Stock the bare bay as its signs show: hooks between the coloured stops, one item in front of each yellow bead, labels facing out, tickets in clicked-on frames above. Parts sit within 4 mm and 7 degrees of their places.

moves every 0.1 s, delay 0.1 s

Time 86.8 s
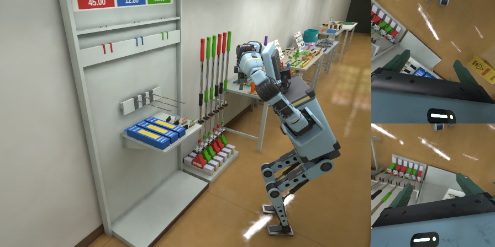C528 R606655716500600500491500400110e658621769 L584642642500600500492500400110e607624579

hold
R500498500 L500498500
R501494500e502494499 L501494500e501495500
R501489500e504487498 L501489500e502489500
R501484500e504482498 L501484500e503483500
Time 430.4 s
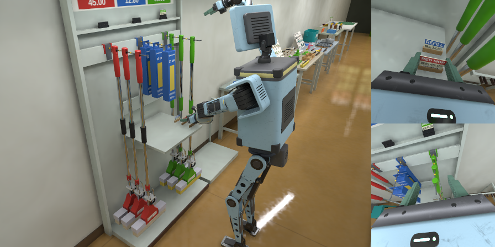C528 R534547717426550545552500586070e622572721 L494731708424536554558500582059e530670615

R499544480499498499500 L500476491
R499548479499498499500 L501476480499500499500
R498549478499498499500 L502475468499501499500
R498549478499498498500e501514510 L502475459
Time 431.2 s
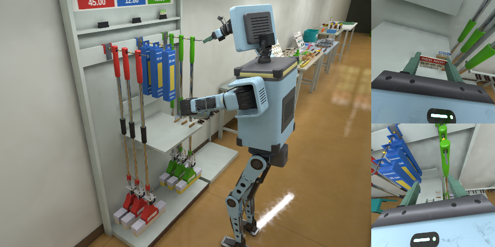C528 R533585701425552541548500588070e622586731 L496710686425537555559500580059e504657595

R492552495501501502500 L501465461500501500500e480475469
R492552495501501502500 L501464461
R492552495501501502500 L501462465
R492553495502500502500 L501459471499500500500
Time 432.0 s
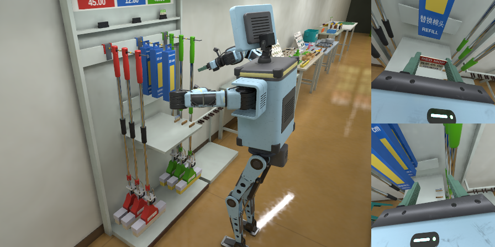C528 R526634696423545545551500586070e612607736 L498672659427539556561500580059e491635571

R492552495502501502500 L498448492498501498500
R492553495502501502500 L499447492498501498500
R492553495501501502500 L498448492498501498500
R492552495501501502500 L498448493499501498500
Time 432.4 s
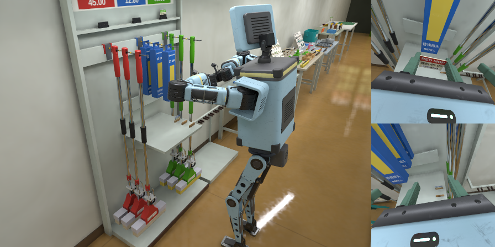C528 R522657694422541547552500585070e604619734 L497649655429543556562500578059e490620564

R492553495501501502500 L499447493499501498500
R493552496502501502500 L499448492498501498500
R491550499502501502500 L499449492498501498500
R486548504e491525489 L498447492498500498500
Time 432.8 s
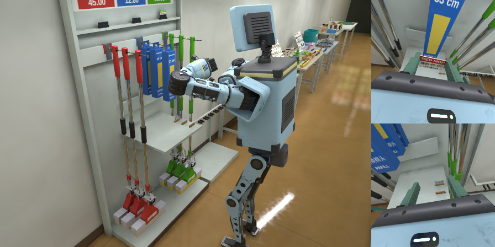C528 R519680692422537549553499585070e598634731 L497626652432547556563500577059e492607558

R480545511501501500500 L498447492498500498500
R476540519 L499448493499501498500
R473540524501501499500 L498449493499501498500e510476493
R472537525 L498449493498501499500
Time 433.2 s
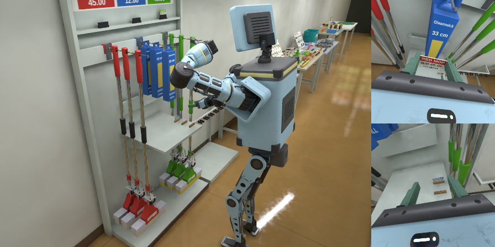C528 R510699698422536551555498584070e595644726 L496603648434550555564500577059e495596554

R471536525500500499500 L496447492
R469534526500501499500 L493448492499500499500
R467529525500501500500 L489449493500499500500
R464525525499501501500e485513479 L485449493501498501500
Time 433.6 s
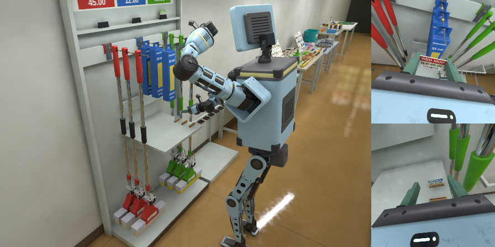C528 R497714708423536553556497583070e592652721 L494581645435553555564500576059e500587553

R468519522498501501500 L483449493
R476513516498501501500 L482449493501498501500
R486508509 L483450494501498501500
R493502504 L484452494501498502500e515480507
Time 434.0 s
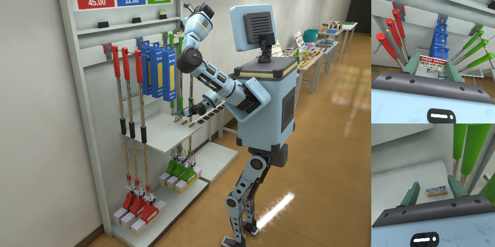C528 R485722716423536553557499582070e586658712 L486558642433552553562500578059e504579555

L487460495
L491473496501499501500
R500500500 L494486498
L497494499
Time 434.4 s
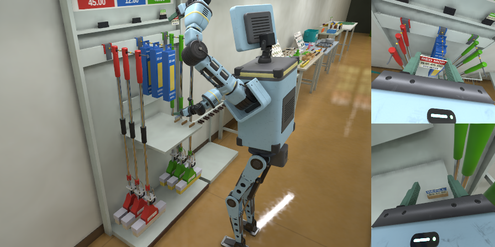C528 R484722717423536553557500582070e585658711 L481543640432550553561500579059e510572559

hold
hold
L500500500
hold
hold
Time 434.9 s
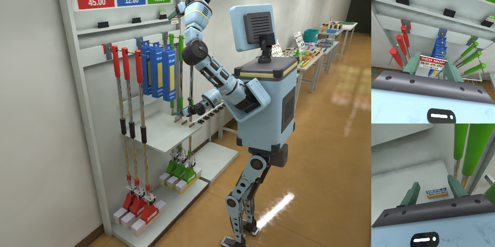C528 R484722717423536553557500582070e585658711 L481543640431550553561500579059e510571559

R499505502500501500500
R497510503
R496514502
R496516503
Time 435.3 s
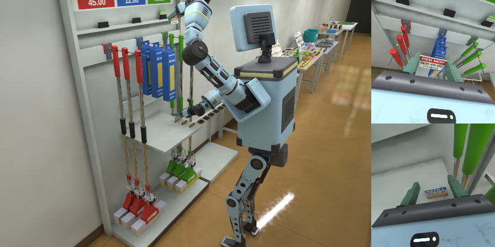C528 R483724718424536554557500582070e585660709 L481543640431550553561500579059e510571559

R498517502
R500515501
R500512500
R500508499500500500497
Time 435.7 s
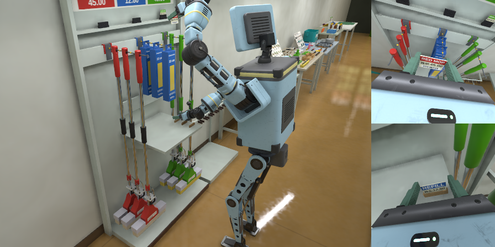C528 R482732719424536554558500582070e584665704 L481543640431550553561500579059e510571559

hold
R500502500500500500497
hold
R500500500500500500497
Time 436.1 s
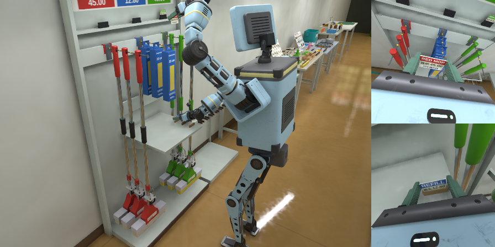C528 R482734718424536554558500582065e584666702 L481543640431550553561500579059e510571559

hold
R500500500500500500497
hold
R500500500500500500497
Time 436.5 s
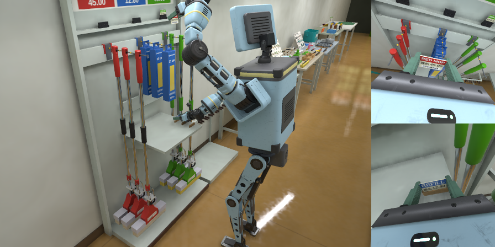C528 R482734718424536554557500582060e584666702 L481543640431550553561500579059e510571559

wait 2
R500496500
R500490500
R501482500
R504478498
R511475493e506480523
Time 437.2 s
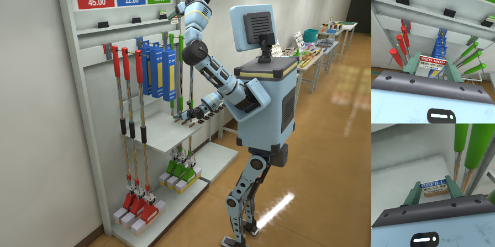C528 R482729718424536554557500582059e584664706 L481543640431550553561500579059e510571559

R519475487499499500500e509479526
R528475481e514481527
R534474478500498500500e516482525
R536472477
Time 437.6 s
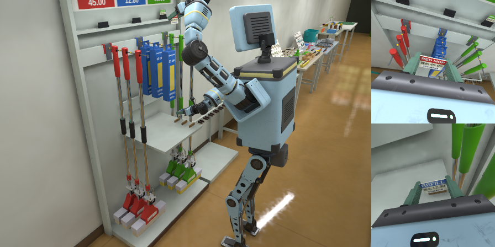C528 R490718713423536553557500582059e588655716 L481543640431550553561500579059e510571559

R534469478500499500500
R533466478
R532464479500499500500
R531464479
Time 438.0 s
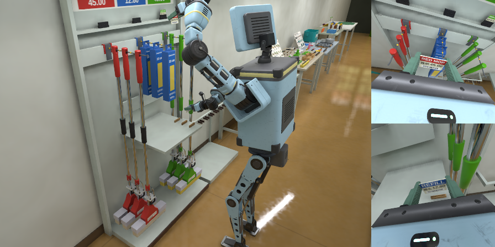C528 R504707704422537551555500584059e595648725 L481543640431550553561500579059e510571559

R531463480500499499500e507480510
R526459485e506476509
R520456491500499499500
R513453497499499498500
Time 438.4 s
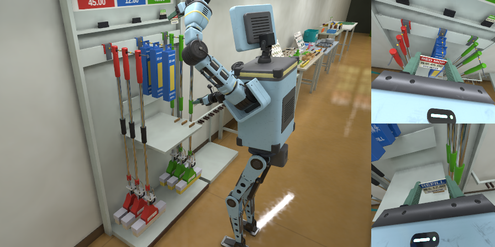C528 R518688695422537550553500585059e599639730 L481543640431550553561500579059e510571559

R509449501498499498500
R507448504
R507448504499499498500
R506448503499499497500
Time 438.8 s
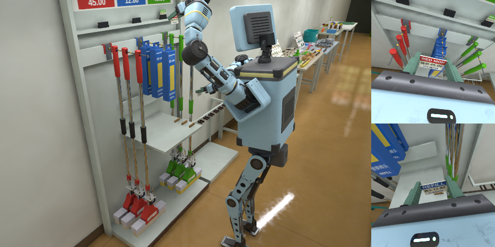C528 R523666695422540548552500585059e604627735 L481543640431550553561500579059e510571559

R506447503498499498500e515465504
R507448504498499498500
R507449504499499498500
R507447504499499498500
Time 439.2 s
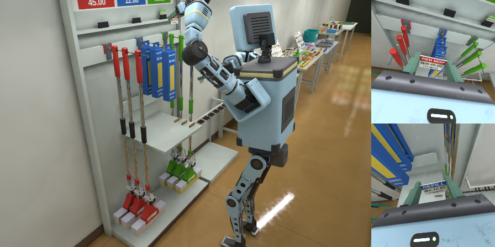C528 R526644697423544545551500586059e611612737 L481543640431550553561500579059e510571559

R507448504499499498500
R507448504499499498500
R507448504498499498500
R507448504498500498500
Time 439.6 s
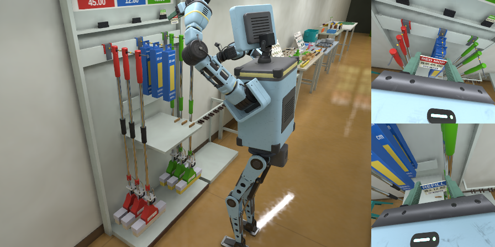C528 R529624699423547544550500587059e618600736 L481543640431550553561500579059e510571559

R507448504499499498500
R507449503499499498500e510476492
R507448505499499498500
R505448508
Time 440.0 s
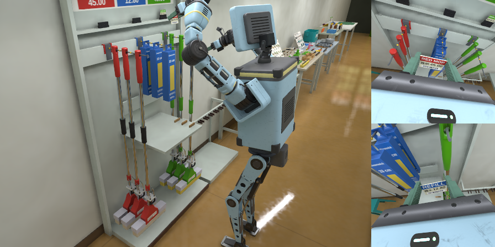C528 R532598701425551542548500588059e623590734 L481543640431550553561500579059e510571559

R503449511500501499500
R502450515500502500500
R501449517
R501449519501502502500e503482488
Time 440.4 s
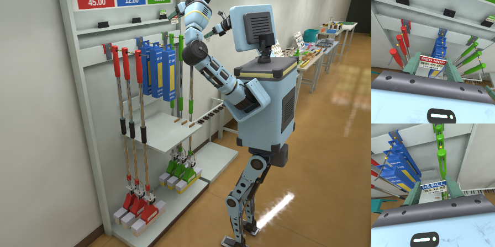C528 R534576705426553542549500587059e624582730 L481543640431550553561500579059e510571559

R501449519
R501451518501502502500
R500457517
R500466513501501501500
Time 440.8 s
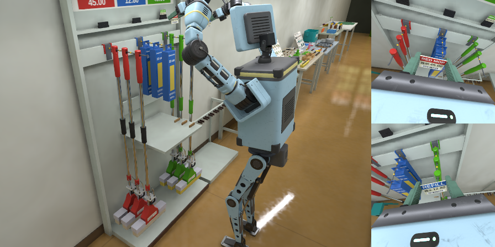C528 R534556712426551543551500586059e624574724 L481542640431550553561500579059e510571559

R500477508501501501500
R500489504
hold
hold
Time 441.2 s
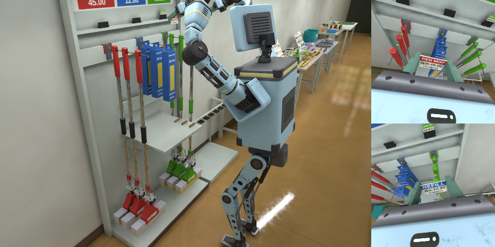C528 R534543717426550545552500586059e622570719 L481543640431550553561500579059e510571559

hold
hold
B502503500
B506507500
B511512500
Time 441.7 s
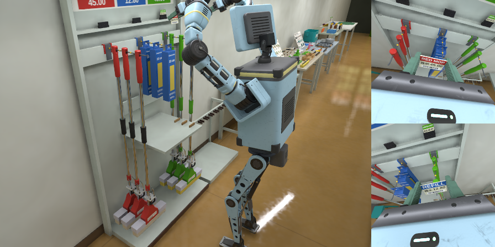C528 R534543717426550545552500585059e622570719 L481542640431550553561500579059e510571559

B515517500
R496501500 B519521500
B522525499
B525529499
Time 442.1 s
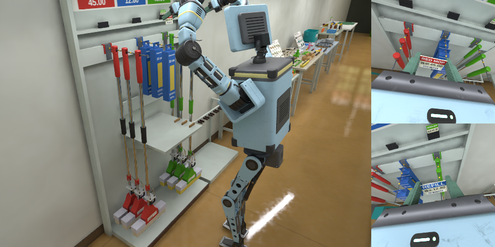C528 R525543715426550545552500585059e613571717 L471543638431550553561500579059e501571557

B527531500
B530534500
B532536499
B532536499
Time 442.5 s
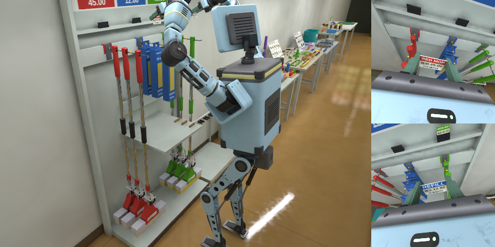C528 R508543711426550545552500585059e596570713 L454542633431550553561500579059e483571553

B533537500
B532537500
B531536499
B530534499
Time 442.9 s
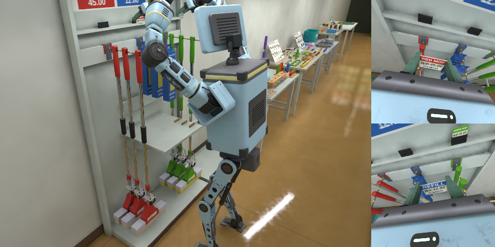C528 R489543707426550545552500585059e575570707 L436543629432550553561500579059e462571548

B528531500
B525528500
B522525500
B519522500
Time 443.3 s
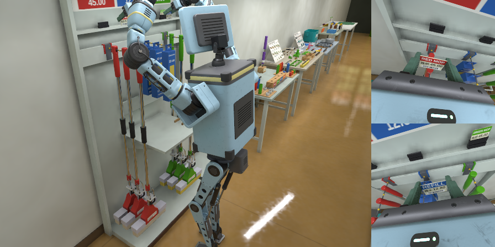C528 R468543701426550546552500585059e557571703 L414543624432550553561500579059e444571543

B515517500
B511512499
B506507499
hold
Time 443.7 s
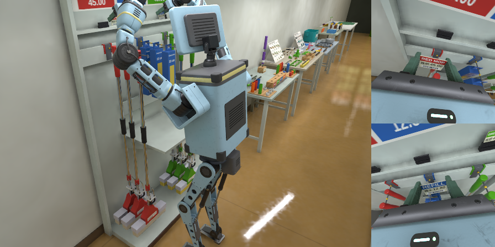C528 R458543699426550546552500585059e547570701 L404543621432550553562500579059e434571541

hold
hold
hold
hold
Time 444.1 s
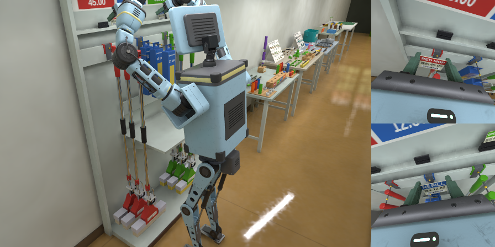C528 R459543699426550546553500585059e546570700 L405542622432550553562500579059e433571541

hold
hold
hold
R493499502501500501500 L496499507500500501500
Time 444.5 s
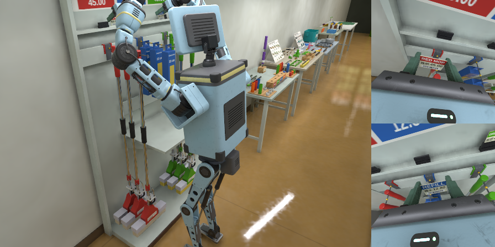C528 R458543699426550546553500585059e546571700 L404543622432550553562500579059e433571541

R482498504502501501500 L489499516500499502500
R467497508504502502500 L481498528501499504500
R456495511505502503500 L475495537501498506500
R451493512506503503500 L471495543501498506500
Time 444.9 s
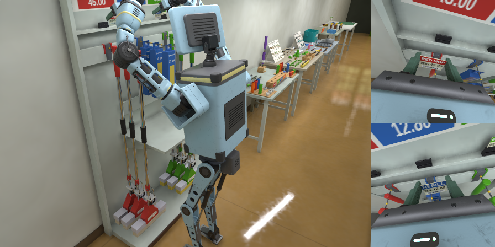C528 R451542701426547548554498584059e541570698 L400542628430547553561502579059e434571546

R451492513507503504500 L471494545502498507500
R454493512506502504500 L472495541502498506500
R458496513505502503500 L474497535501498505500
R466498513 L476499527501499504500
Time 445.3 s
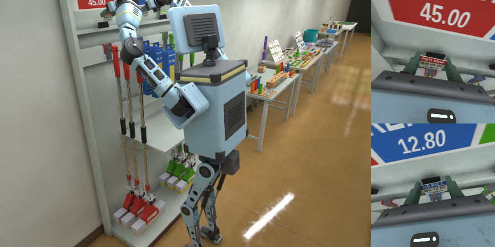C528 R430539706426539554557494582059e526570687 L387540646424541551558506581059e439571564

R475501513 L479501519
R484502510501500501500 L485502512
R491502506 L492502507
R496500503 L496500504
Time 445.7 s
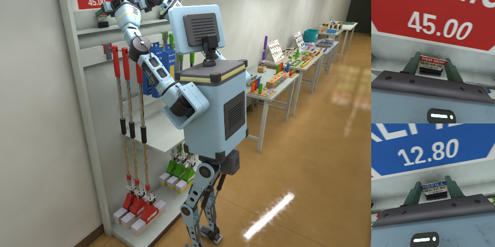C528 R418540711426537556558492581059e516571676 L378540655423538551557507582059e445572577

hold
hold
R500500500
hold
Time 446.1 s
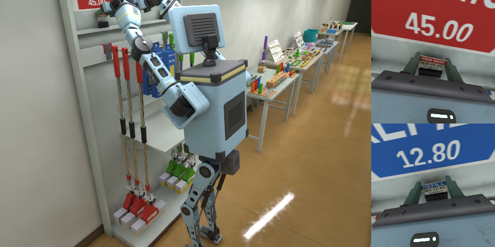C528 R417540712426536556558492581059e515571675 L377540656422537551557507582059e447572579

hold
L500501500
R501501500 L501501499
R501502500 L501502498500499500500
R501503501 L501502498
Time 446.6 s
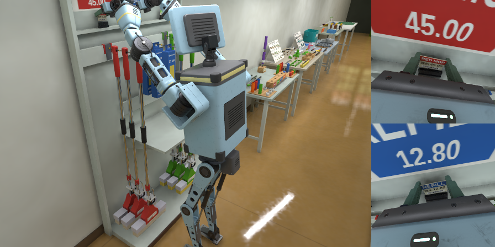C528 R417540712426536556558492581059e515571676 L377541656422537551557507582059e446572578

R500503500 L501503500
R500503499 L500503501
R499503498 L500503501
R498503499 L501502502
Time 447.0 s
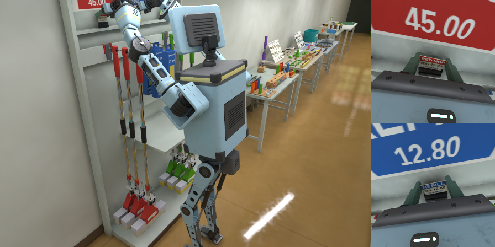C528 R417541712426536556558492581059e516572678 L378542656422537550556507582059e444573577

R498503499499500501500 L501502502501500500500
R499503499498500501500 L501503501502500499500
R500503500498500501500 L500503500
R500502500498500501500 L500502500502500499500
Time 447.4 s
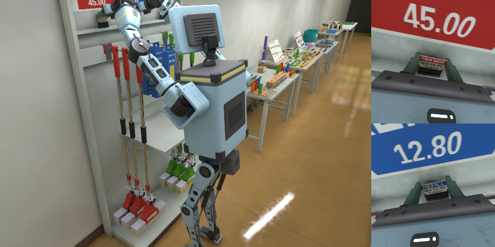C528 R417542712426536556558494581059e516572679 L378543657422537551556506583059e443573576

R500501500499500501500 L500501500
hold
hold
R500501500 L500501500500501499500
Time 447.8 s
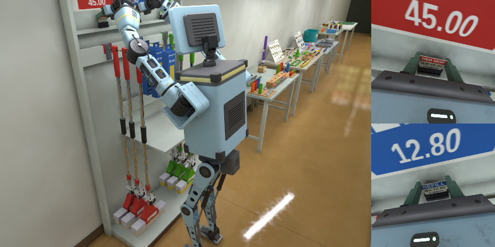C528 R417543712425536556558496581059e517573681 L378543657422537551556504583059e442574575

R500502500499500501500 L500502500
R500503500498500501500 L500504499501500499500
R501504501498500501500 L499505499502500499500
R501505501498500501500e505500507 L499505499502500499500
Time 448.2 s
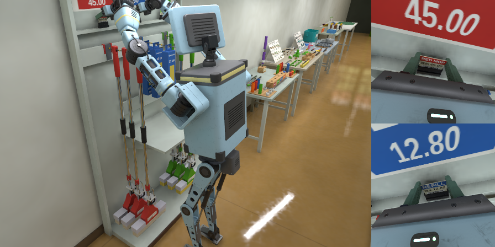C528 R417544712425536555558497581059e517573682 L378544656423537552557503582059e441574574

R501504501499500501500 L499503498e497498493
R501502501 L500502499501500499500e499498495
hold
hold
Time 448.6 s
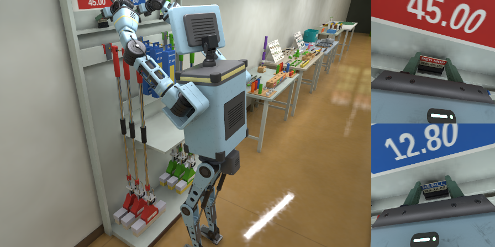C528 R417545712425536555558499581059e519574684 L378546656423537553557500582059e439575571

R500500500500500500517 L500500500500500500517
hold
hold
R500500500
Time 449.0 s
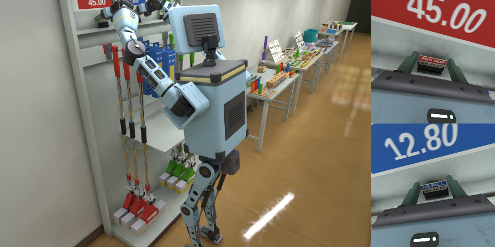C528 R417545712424536555558499581073e519574685 L378546656424537553557500582076e439575571

L500500499
R504499497 L503499497
R509497494 L508497494
R517494490499500500500 L516494487
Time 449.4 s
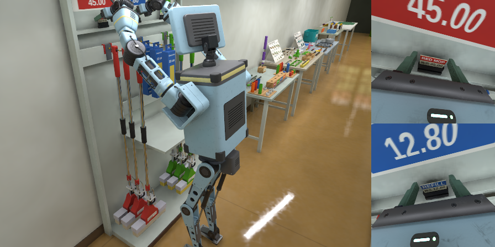C528 R418545712424536555558499581076e520574685 L378546656424537553557500582076e438575570

R525493486 L522493482499500499500
R533494485499499498500 L525494474498501498500
R539497488498498496500 L527495468497502497500
R544499490496497495500 L526498463497502496500
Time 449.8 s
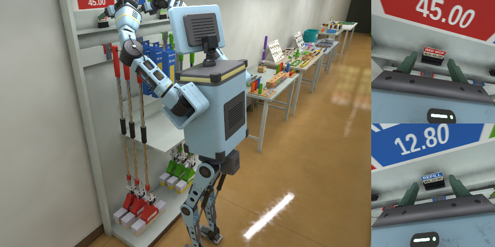C528 R426543707424537554558500581076e527572690 L385543650424538553557500582076e436573562

R547501490496497495500e531496517 L526500461496502495500
R547502491496497494500e530496514 L526500461496503495500
R543501492496498495500e528497511 L525499464496503495500
R532502494497498496500e518499508 L517501473497502496500e500497481
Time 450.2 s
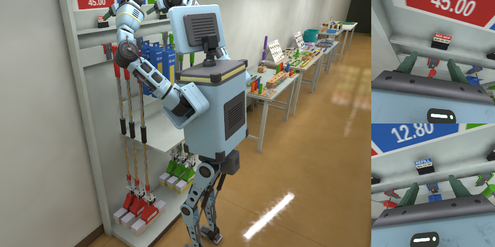C528 R448542702425545549555500584076e540571698 L398542632429545553560500580076e434572548

R520501497498499497500 L510501483498501497500e502496487
R509499498499499498500 L505499492e502497494
hold
L499502501
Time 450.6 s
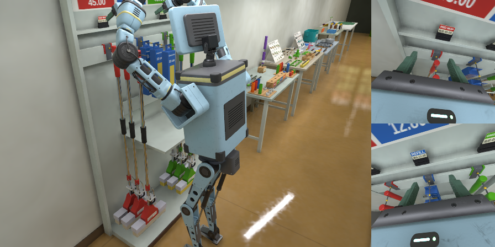C528 R458542700426550546553500585076e546570700 L404542623432550553562500579076e434571542

hold
hold
hold
R500500500
